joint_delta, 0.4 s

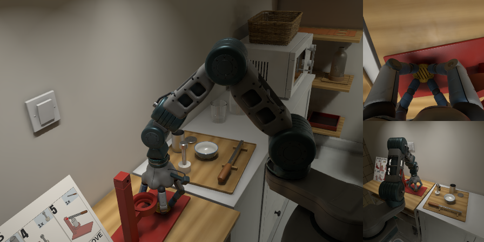R joints 12 -35 31 113 0 35 -23, 557 103 34, 1 0 -100, 71 71 1, 35, tips 0 -28 154, 27 0 155, 0 26 155, -26 0 155. Torso joints 591. Camera 20 692 740, 53 -71 -46, -81 -58 -4

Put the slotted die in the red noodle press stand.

R501499493504500505499485t500512496i480500491m500481491r521500491
